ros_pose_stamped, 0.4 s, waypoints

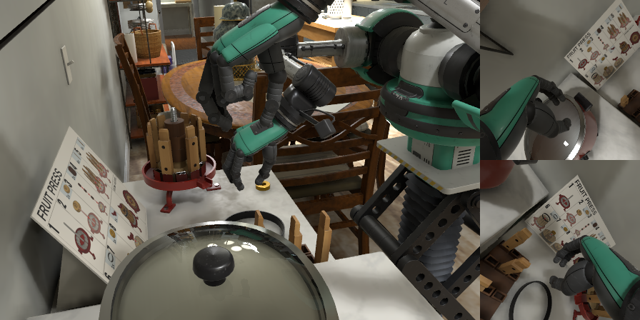R 478 80 215, 8 -23 -97, 100 6 7, 25, tips 15 27 125, 24 67 126, 7 67 126, -10 40 66, -21 39 60. L 537 313 428, -1 -1 -100, -96 27 0, 33, tips 15 -23 124, 23 -71 126, 6 -71 125, -10 -40 66, -22 -39 59. Base. Camera 649 781 591, -20 -89 -42, -97 23 -3
right_pose: {position: {x: 0.4777, y: 0.0802, z: 0.2152}, orientation: {x: 0.684, y: 0.719, z: -0.057, w: 0.110}}
right_gripper: {position: 0.0249}
right_thumb: {thumb_x: 0.0154, thumb_y: 0.0268, thumb_z: 0.1246}
right_index: {index_x: 0.0243, index_y: 0.0666, index_z: 0.1257}
right_middle: {middle_x: 0.0069, middle_y: 0.0669, middle_z: 0.1258}
right_ring: {ring_x: -0.0103, ring_y: 0.0401, ring_z: 0.0658}
right_little: {little_x: -0.0215, little_y: 0.0390, little_z: 0.0597}
left_pose: {position: {x: 0.5368, y: 0.3126, z: 0.4284}, orientation: {x: 0.606, y: -0.795, z: 0.000, w: 0.004}}
left_gripper: {position: 0.0333}
left_thumb: {thumb_x: 0.0151, thumb_y: -0.0225, thumb_z: 0.1243}
left_index: {index_x: 0.0234, index_y: -0.0709, index_z: 0.1256}
left_middle: {middle_x: 0.0062, middle_y: -0.0708, middle_z: 0.1254}
left_ring: {ring_x: -0.0098, ring_y: -0.0401, ring_z: 0.0657}
left_little: {little_x: -0.0217, little_y: -0.0392, little_z: 0.0592}
base: {forward: 0.0000, left: 0.0000, turn_left: 0.000}

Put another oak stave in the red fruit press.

right_pose: {position: {x: 0.4736, y: 0.1298, z: 0.1995}, orientation: {x: 0.703, y: 0.699, z: -0.063, w: 0.118}}
right_thumb: {thumb_x: 0.0154, thumb_y: 0.0269, thumb_z: 0.1246}
right_index: {index_x: 0.0243, index_y: 0.0670, index_z: 0.1257}
right_middle: {middle_x: 0.0069, middle_y: 0.0678, middle_z: 0.1259}
right_ring: {ring_x: -0.0104, ring_y: 0.0403, ring_z: 0.0659}
right_little: {little_x: -0.0212, little_y: 0.0390, little_z: 0.0597}
left_pose: {position: {x: 0.5366, y: 0.3126, z: 0.4284}, orientation: {x: 0.606, y: -0.795, z: 0.001, w: 0.005}}
left_gripper: {position: 0.0337}
left_thumb: {thumb_x: 0.0152, thumb_y: -0.0225, thumb_z: 0.1243}
left_ring: {ring_x: -0.0099, ring_y: -0.0400, ring_z: 0.0653}
left_little: {little_x: -0.0215, little_y: -0.0391, little_z: 0.0593}
base: {forward: 0.0000, left: -0.0001, turn_left: 0.000}
